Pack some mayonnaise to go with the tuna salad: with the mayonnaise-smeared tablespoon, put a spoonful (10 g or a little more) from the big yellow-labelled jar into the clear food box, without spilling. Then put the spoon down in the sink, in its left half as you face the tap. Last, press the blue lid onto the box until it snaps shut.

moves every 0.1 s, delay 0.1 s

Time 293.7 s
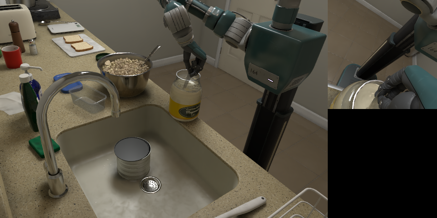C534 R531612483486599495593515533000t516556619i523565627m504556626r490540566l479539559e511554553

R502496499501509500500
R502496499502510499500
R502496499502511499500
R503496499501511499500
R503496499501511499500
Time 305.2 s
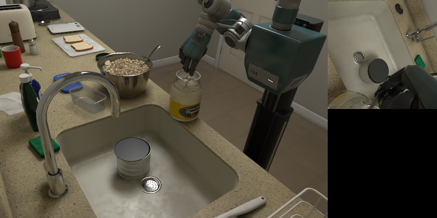C534 R532601470496594535445527421000t516557618i523565627m504556626r490540566l479539559e522533550

hold
hold
hold
hold
hold
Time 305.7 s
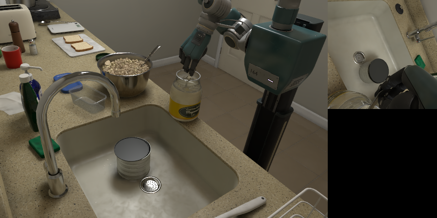C534 R532601470496594535445527421000t516557618i523565627m504556626r490540566l479539559e522533550

hold
hold
hold
hold
hold
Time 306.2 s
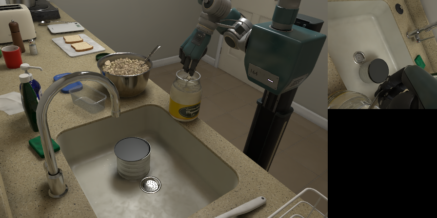C534 R532601470496594535445527421000t516557618i523565627m504556626r490540566l479539559e522533550

hold
hold
hold
hold
hold
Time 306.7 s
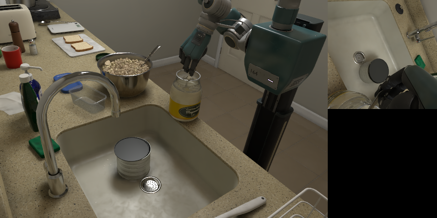C534 R532601470496594535445527421000t516557618i523565627m504556626r490540566l479539559e522533550

hold
hold
hold
hold
hold
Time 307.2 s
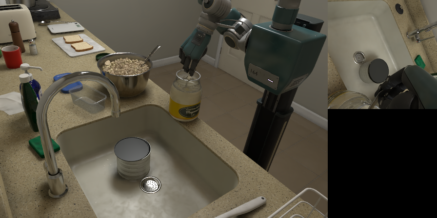C534 R532601470496594535445527421000t516557618i523565627m504556626r490540566l479539559e522533550

hold
hold
hold
hold
hold
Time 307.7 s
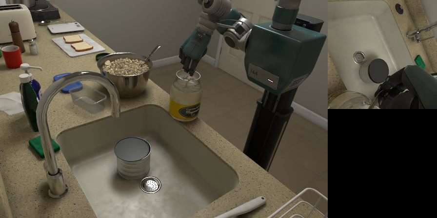C534 R532601470496594535445527421000t516557618i523565627m504556626r490540566l479539559e522533550

hold
hold
hold
hold
hold
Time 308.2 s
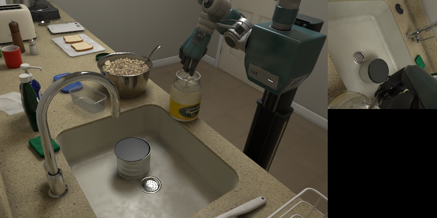C534 R532601470496594535445527421000t516557618i523565627m504556626r490540566l479539559e522533550

hold
hold
hold
hold
hold
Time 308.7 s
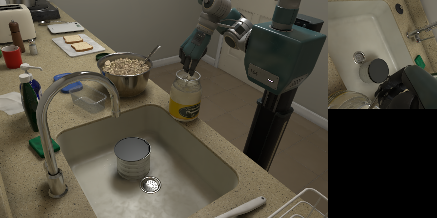C534 R532601470496594535445527421000t516557618i523565627m504556626r490540566l479539559e522533550

hold
hold
hold
hold
hold
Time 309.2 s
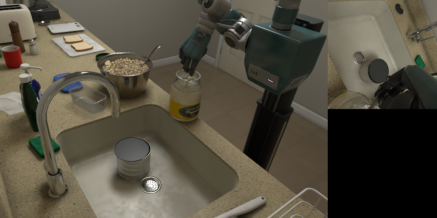C534 R532601470496594535445527421000t516557618i523565627m504556626r490540566l479539559e522533550

hold
hold
hold
hold
hold
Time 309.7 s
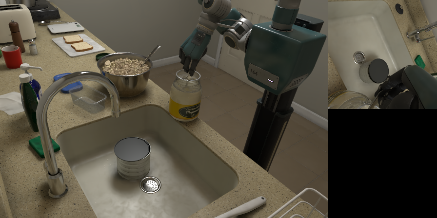C534 R532601470496594535445527421000t516557618i523565627m504556626r490540566l479539559e522533550

hold
hold
hold
hold
hold
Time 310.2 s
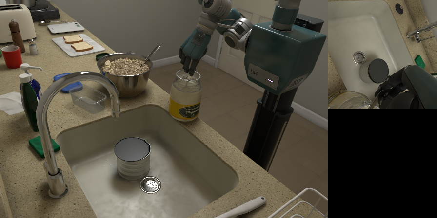C534 R532601470496594535445527421000t516557618i523565627m504556626r490540566l479539559e522533550

hold
hold
hold
hold
hold
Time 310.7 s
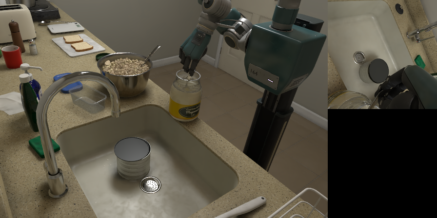C534 R532601470496594535445527421000t516557618i523565627m504556626r490540566l479539559e522533550

hold
hold
hold
hold
hold
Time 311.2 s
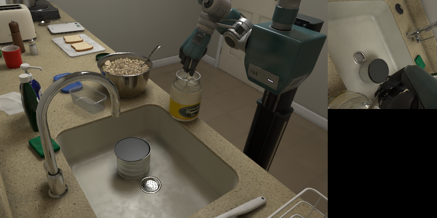C534 R532601470496594535445527421000t516557618i523565627m504556626r490540566l479539559e522533550

R502499498501500501500
R502499498502500501500
R502500496504500501500
R502500496505500501500
R502499495506500502500
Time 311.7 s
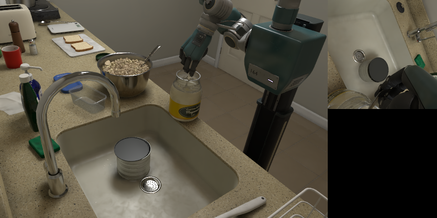C534 R533601469495592539445530422000t516557618i523565627m504556626r490540566l479539559e522531546

R502499495506501502500
R502499495505501502500
R502499495505500502500
R502499496506500501500
R502500495506500501500
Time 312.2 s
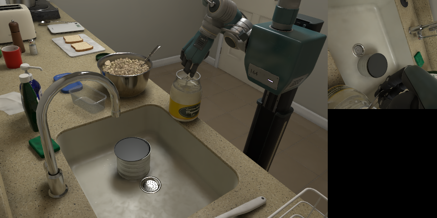C534 R533601467493587548443536426000t516557618i523565627m504556626r490540566l479539559e523526537

R501500495506500502500
R502499495506500502500
R502499495506500502500
R502499495505500501500
R502499494505500501500
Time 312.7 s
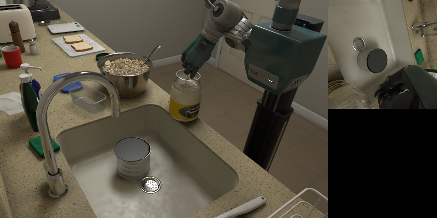C534 R533601465490582557442542430000t516557618i523565627m504556626r490540566l479539559e523523528

R502499493505500501500
R502499493505500500500
R501498493505500500500
R501498493504500500500
R502498493504500500500
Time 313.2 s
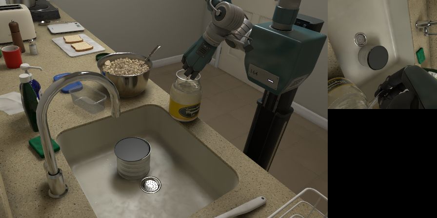C534 R533600461490577564442547434000t516557618i523565627m504556626r490540566l479539559e524522520

R502499494505500500500
R502499493505500501500
R502499493505500501500e504496485
R502498493505500500500
R501499493505500500500
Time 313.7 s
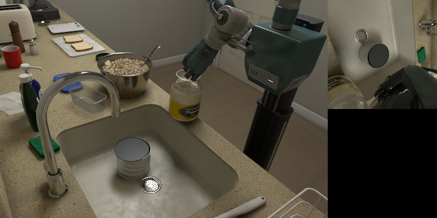C534 R533599458490571570441552438000t516557618i523565627m504556626r490540566l479539559e526521512

R501499493505500500500
R502499492506500500500
R502500492506500501500
R502500491506500501500
R502500492507500500500
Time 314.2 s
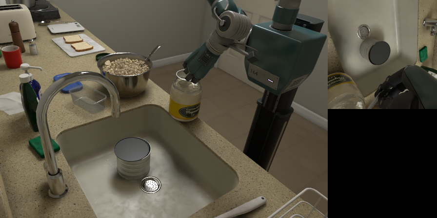C534 R533599454489563577441558444000t516557618i523565627m504556626r490540566l479539559e527521503

R501500494506500500500
R501500496
R502499498502500500500
R502499499501500500500
hold
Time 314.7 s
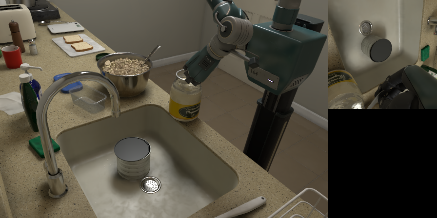C534 R533599453490559580441561448000t516557618i523565627m504556626r490540566l479539559e528522499

hold
hold
hold
hold
hold
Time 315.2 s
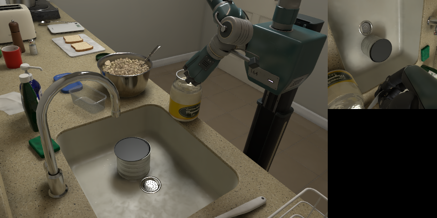C534 R533599453490559580441561447000t516557618i523565627m504556626r490540566l479539559e528522499

hold
hold
hold
hold
hold
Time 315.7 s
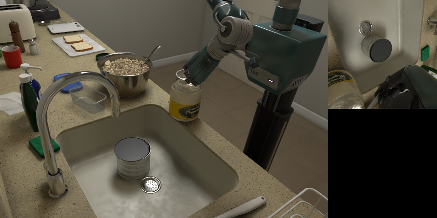C534 R533599453490559580441561447000t516557618i523565627m504556626r490540566l479539559e528522499

hold
hold
hold
hold
hold
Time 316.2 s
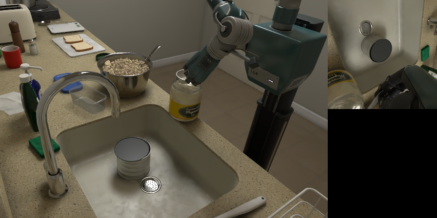C534 R533599453490559580441561447000t516557618i523565627m504556626r490540566l479539559e528522499

hold
hold
hold
hold
hold
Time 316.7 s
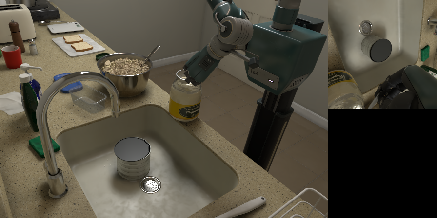C534 R533599453490559580441561447000t516557618i523565627m504556626r490540566l479539559e528522499

hold
hold
hold
hold
hold
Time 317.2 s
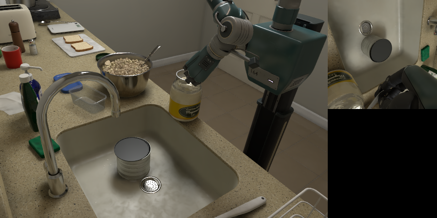C534 R533599453490559580441561447000t516557618i523565627m504556626r490540566l479539559e528522499

hold
hold
hold
hold
hold
